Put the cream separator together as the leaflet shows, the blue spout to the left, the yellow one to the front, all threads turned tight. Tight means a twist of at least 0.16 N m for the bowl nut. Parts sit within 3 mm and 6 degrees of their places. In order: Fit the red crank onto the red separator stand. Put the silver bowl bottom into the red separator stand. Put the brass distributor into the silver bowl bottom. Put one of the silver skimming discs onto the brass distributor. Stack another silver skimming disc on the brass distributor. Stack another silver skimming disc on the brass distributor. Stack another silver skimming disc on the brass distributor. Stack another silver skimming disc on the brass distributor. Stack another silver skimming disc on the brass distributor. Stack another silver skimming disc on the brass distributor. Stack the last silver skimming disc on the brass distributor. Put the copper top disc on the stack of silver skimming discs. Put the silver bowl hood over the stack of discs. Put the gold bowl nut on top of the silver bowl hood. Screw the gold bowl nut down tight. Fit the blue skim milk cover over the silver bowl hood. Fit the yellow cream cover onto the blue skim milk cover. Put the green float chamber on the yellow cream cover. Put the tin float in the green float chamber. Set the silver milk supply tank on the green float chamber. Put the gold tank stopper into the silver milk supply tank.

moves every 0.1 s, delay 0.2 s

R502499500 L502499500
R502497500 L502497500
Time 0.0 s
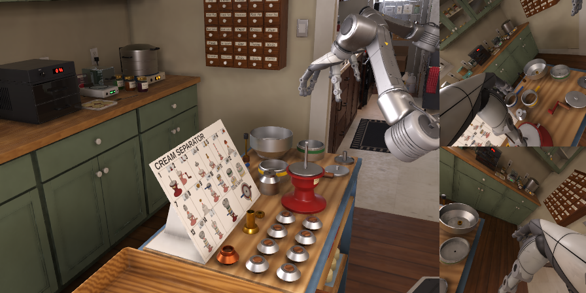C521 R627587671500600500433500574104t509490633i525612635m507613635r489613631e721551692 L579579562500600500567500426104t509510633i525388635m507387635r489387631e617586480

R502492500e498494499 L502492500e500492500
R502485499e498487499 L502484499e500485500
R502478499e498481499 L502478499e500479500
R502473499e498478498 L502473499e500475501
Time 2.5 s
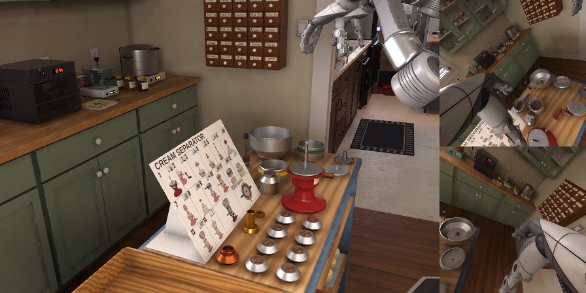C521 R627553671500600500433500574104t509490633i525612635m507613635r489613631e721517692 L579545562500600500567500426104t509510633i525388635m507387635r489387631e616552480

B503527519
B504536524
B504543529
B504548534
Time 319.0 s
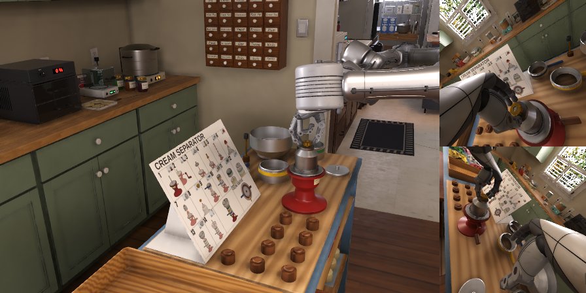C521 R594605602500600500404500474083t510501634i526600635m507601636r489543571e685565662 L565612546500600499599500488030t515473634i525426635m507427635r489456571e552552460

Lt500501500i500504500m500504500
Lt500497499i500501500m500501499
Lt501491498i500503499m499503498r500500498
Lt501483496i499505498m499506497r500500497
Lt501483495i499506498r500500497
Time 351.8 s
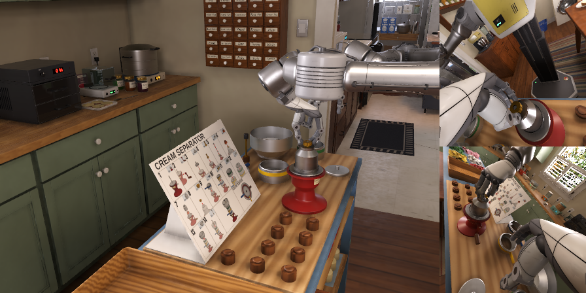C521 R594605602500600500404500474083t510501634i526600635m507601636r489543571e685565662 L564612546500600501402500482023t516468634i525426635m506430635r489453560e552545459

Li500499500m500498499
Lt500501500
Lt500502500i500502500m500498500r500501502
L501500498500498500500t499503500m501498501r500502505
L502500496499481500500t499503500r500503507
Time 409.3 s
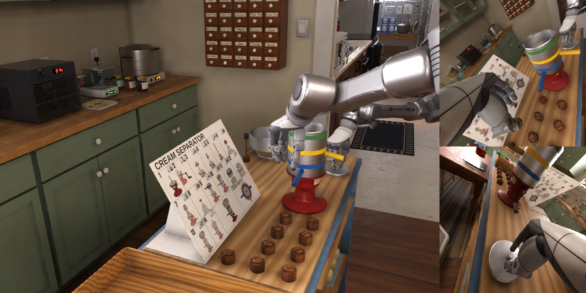C521 R609661608500600501419500442013t515530634i516570635m507547581r489543572e712614640 L541605489499600500543500409039t514477634i526421636m507421635r489457571e588527389

Rt500504500i500497500
Rt500504500i500496500
Rt500502499i500497499m500500499r500500499
Rt500506498i501493498m500500497r500500497
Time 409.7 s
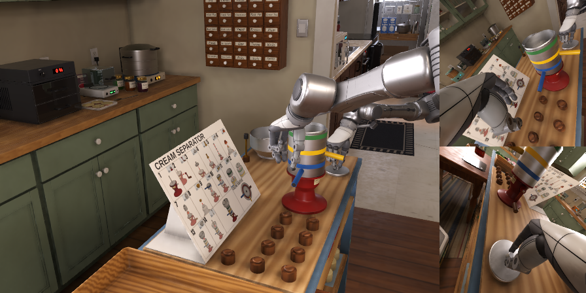C521 R609661608500600500418500442003t516536635i517565636m507547581r489543572e712614640 L541605489499600500543500410039t514477634i526421636m507421635r489457571e588527389

Rt500506498m500500496
Rt500506498r500500497
Ri501495499m500500497r500500497
Rm500500497r500500497
R500498498m500500497r500500497
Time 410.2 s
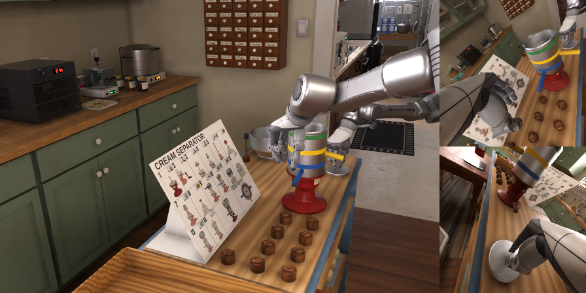C521 R609661608500600500418500442002t516537634i517563635m507547577r489544569e712614640 L541605489499600500543500409039t514477634i526421636m507421635r489457571e588527389

R499487497t500505499m500500497r500501498
R497474494
R492463487
R487456480m500500499r500501499e480493508
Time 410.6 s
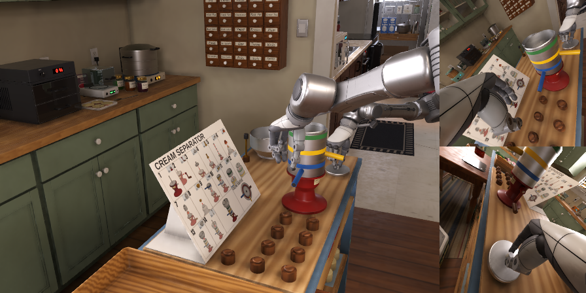C521 R609659608500600500418500442002t516537634i517564636m507547574r489544565e712613640 L541605489499600500543500409039t514477634i526421636m507421635r489457571e588527389

R483453475
R481453473
R481452473
R482453473499500500500
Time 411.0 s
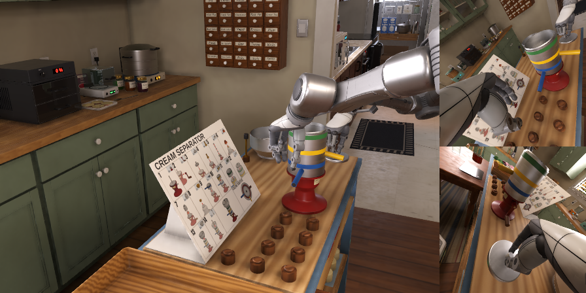C521 R604642601500600501418500443002t516537634i517563636m507547572r489545564e702611643 L541605489499600500543500410039t514477634i526421636m507421635r489457571e588527389

R482452473
R482453473
R481453473
R481453473e457479500
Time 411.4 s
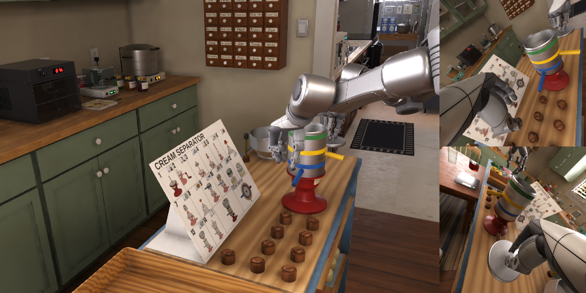C521 R596622590500600500418500443002t516537634i517563636m507547572r489545564e683606645 L541605489500600499543500409039t514477634i526421636m507421635r489457571e588527389

R481452472e456477497
R480454471e457475495
R478459468e456475491
R475464464e456477486
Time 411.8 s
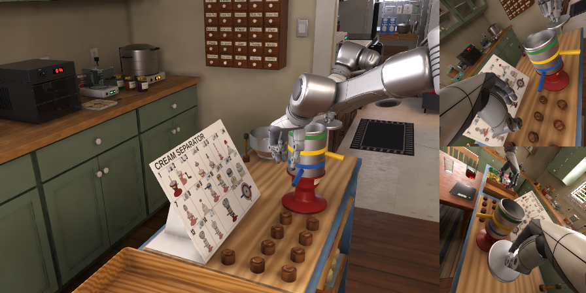C521 R589602579500600500418500443002t516537634i517563636m507547572r489545564e661597643 L540605489499600499543500410039t514477634i526421636m507421635r489457571e588527389

R471474459
R468484455
R467494454
R469500456
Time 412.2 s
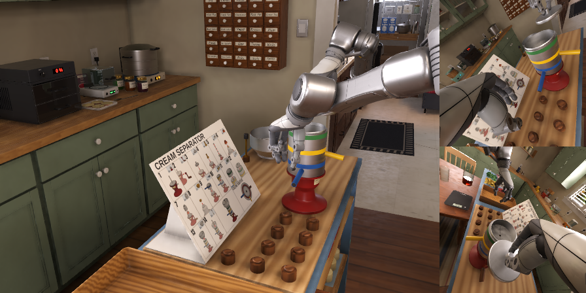C521 R578587565500600500418500443002t516537634i517563636m507547572r489545564e640586635 L541605489499600499543500409039t514477634i526421636m507421635r489457571e588527389

R477510467
R487518480
R495516492
hold
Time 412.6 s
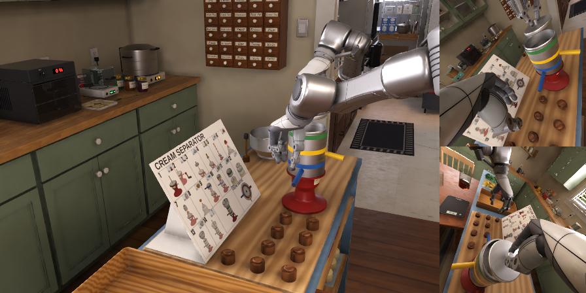C521 R566586548501600500418501443002t516537634i517563636m507547572r489545564e625583622 L540605489500600500543500410039t514477634i526421636m507421635r489457571e588527389

hold
hold
R500504498
R500507498
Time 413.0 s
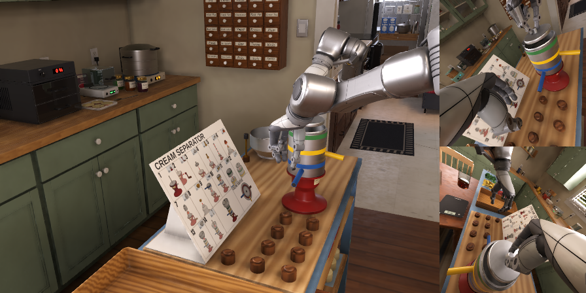C521 R565590546500600500418500443002t516537634i517563636m507547572r489545564e626586621 L541605489499600499542500409039t514477634i526421636m507421635r489457571e588527389

R500510498
R500512498
R500517498
R500522499
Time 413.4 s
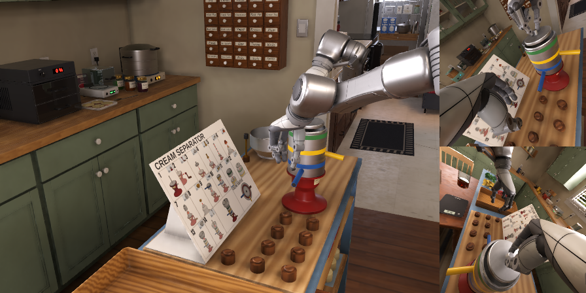C521 R565593546500600500418500443002t516537634i517563636m507547572r489545564e627588621 L541605489500600500543500410039t514477634i526421636m507421635r489457571e588527389

R501520499
R501515499
R501510498
R500508498
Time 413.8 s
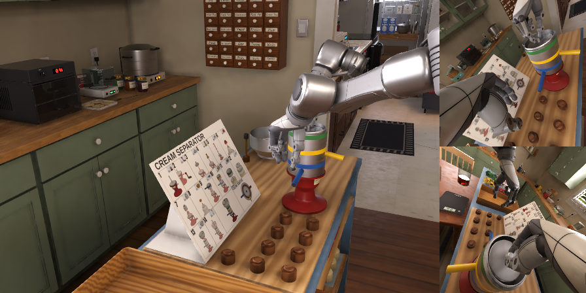C521 R565600546500600500418500443002t516537634i517563636m507547572r489545564e629592621 L541605489500600500543500409039t514477634i526421636m507421635r489457571e588527389

R500506498
R500505498
hold
hold
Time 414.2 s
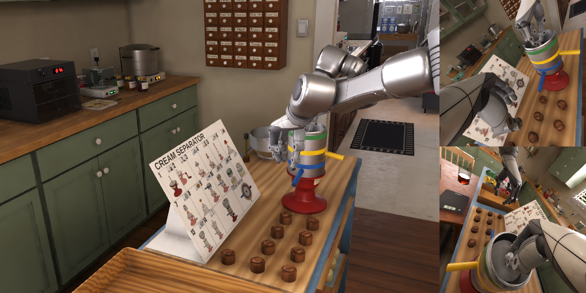C521 R565603546500600500418500443002t516537634i517563636m507547572r489545564e630594621 L541605489500600500543500409039t514477634i526421636m507421635r489457571e588527389

hold
Rt501503499i500497499
Rt500501500i500500501
Rt500499500i500501500
hold
Rt500499500i500501499
Rt500499500i500502500
Rt499495500i499506500m500500501
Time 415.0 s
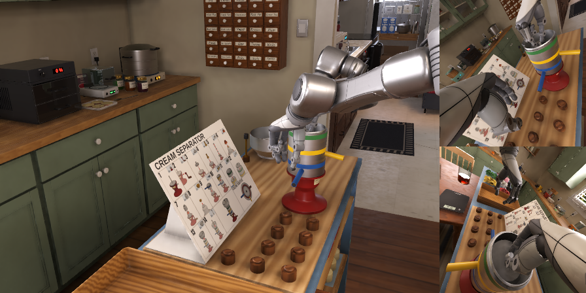C521 R565604546500600500418500443004t516536634i517565636m507547572r489545564e631594621 L541605489500600500543500409039t514477634i526421636m507421635r489457571e588527389

Rt499494500i499506500m500499503r500499504
Rt499496500m500500506r500499505
Rm500500506r500499505
Rr500499504
hold
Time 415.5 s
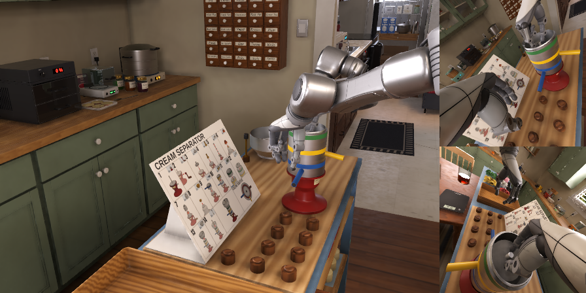C521 R565604546500600500418500443012t515530634i517571636m507547575r489544567e631594621 L541605489500600500543500409039t514477634i526421636m507421635r489457571e588527389

Rm500500501
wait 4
Rm499500501
hold
hold
Rt501504500i500496500
Rt501506500i500495500
Ri500494500
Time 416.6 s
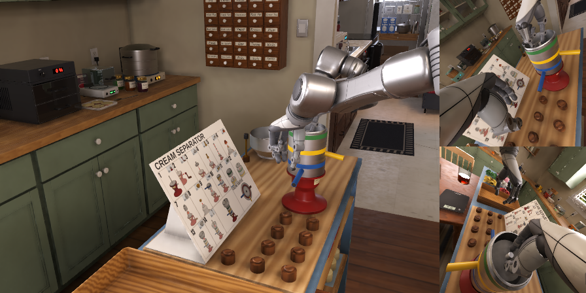C521 R565604546500600500418500443013t515530634i517571636m506547580r489543571e631594621 L541605489500600500543500409039t514477634i526421636m507421635r489457571e588527389

Rt501505500i501494500
Rt500501500i500498500
Rt501506498i501494498m500500498r500500499
Rm500500496r500500497
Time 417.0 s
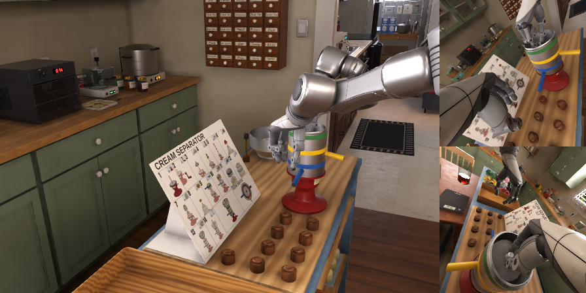C521 R565604546500600500418500443004t516536634i517565636m506547580r489543571e631594621 L541605489500600500543500409039t514477634i526421636m507421635r489457571e588527389

Rt501507498i501494498
Rt500506499m500500497r500500497
Rt500506499m500500497r500500497
Rt500506499m500500497r500500497
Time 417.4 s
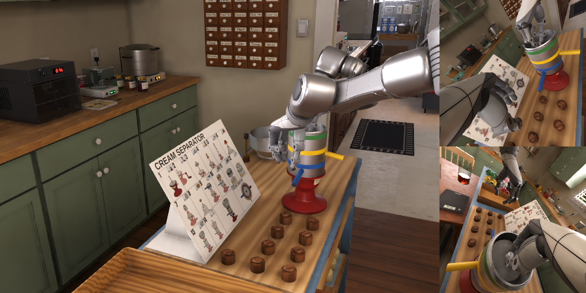C521 R565604546500600500418500443002t516537634i517564635m506547577r489543568e631594621 L541605489500600500543500409039t514477634i526421636m507421635r489457571e588527389

Rm500500497r500501497
hold
Rm500500498r500501499
hold
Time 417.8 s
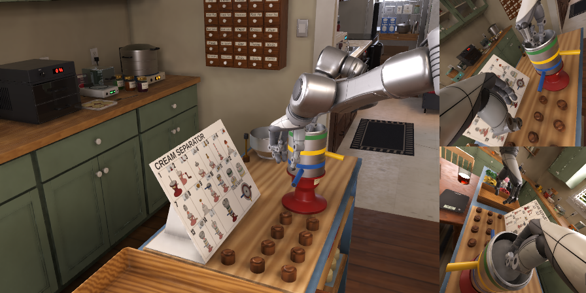C521 R565604546500600500418500443002t516538634i517564635m506547573r489544564e631594621 L541605489500600500543500409039t514477634i526421636m507421635r489457571e588527389

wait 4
R500500499
R500500500
hold
R500501499
hold
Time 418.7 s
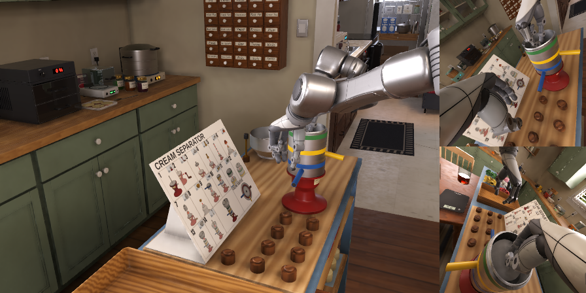C521 R564604546500600500418500443002t516538634i517564635m507547572r489545564e631594621 L541605489500600500543500409039t514477634i526421636m507421635r489457571e588527389

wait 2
Rt500503499i500497499
Rt500501500i500499500
Rt500499500i500501500
Rt500499500
Rt500499500i500501500
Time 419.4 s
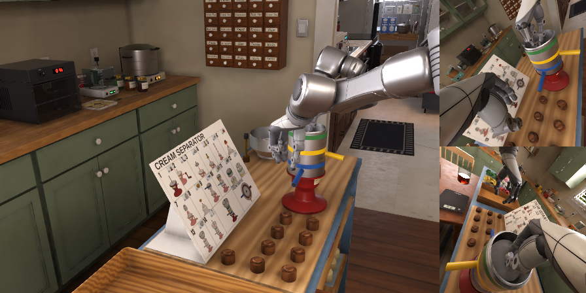C521 R564604546500600500418500443003t516537635i517565636m507547572r489545564e631594621 L541605489500600500543500409039t514477634i526421636m507421635r489457571e588527389

Rt500499500i500501500
Rt499495500i499505500
Rt499494500i499506500m500499503r500499504
Rm500500506r500499505
Rr500499506
Rm500500505
hold
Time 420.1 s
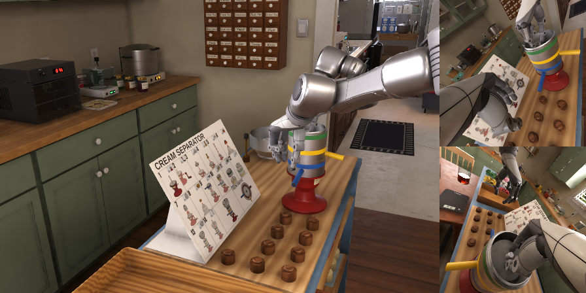C521 R564604546500600500418500443012t515531635i517571635m507546575r489544567e631594621 L541605489500600500543500409039t514477634i526421636m507421635r489457571e588527389

Rm500500502r500500501
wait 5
Rt501505500i500496500
Rt501506500i500495500
Rt501506500i500495500
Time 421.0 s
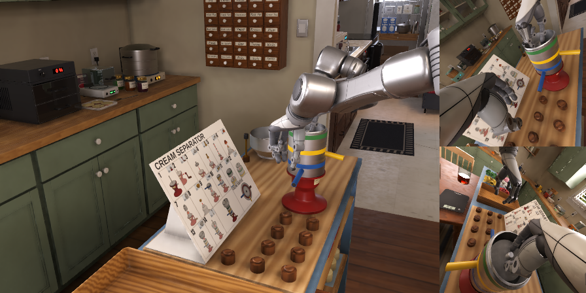C521 R564604546500600500418500443013t515530635i517572636m507547580r489543571e631594621 L541605489500600500543500409039t514477634i526421636m507421635r489457571e588527389

Rt501505500i500494500
Rt501504500i501494500
Rt500504499i500495499
Rt501506498i501494498m500500497r500500497
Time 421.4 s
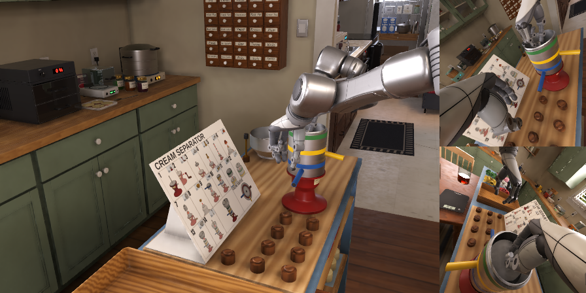C521 R564604546500600500418500443003t516537635i517566636m507547580r489543571e631594621 L541605489500600500543500409039t514477634i526421636m507421635r489457571e588527389

hold
Rt501508498i501493498m500500496r500500497
Rt501508498m500500497r500500497
Rt501508498m500500497r500500497
